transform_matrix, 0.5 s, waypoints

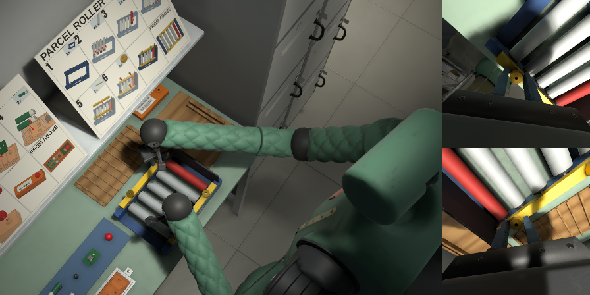R 707 48 84, 0 0 -100, 33 94 0, 31. L 488 176 82, 0 0 -100, 65 -76 0, 31. Base. Camera 129 504 1742, 25 -35 -90, -75 -66 5
right matrix: -0.943 0.332 0.002 0.707 0.332 0.943 -0.004 0.048 -0.003 -0.003 -1.000 0.084; gripper: 0.031
left matrix: 0.758 0.652 -0.003 0.488 0.652 -0.758 -0.004 0.176 -0.005 0.001 -1.000 0.082; gripper: 0.031
base: 0.000 0.000 0.000

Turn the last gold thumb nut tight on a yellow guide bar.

right matrix: -0.572 0.820 0.002 0.706 0.820 0.572 -0.003 0.050 -0.004 0.000 -1.000 0.085; gripper: 0.014
left matrix: 0.996 0.084 -0.001 0.488 0.084 -0.996 -0.003 0.177 -0.001 0.003 -1.000 0.083; gripper: 0.014
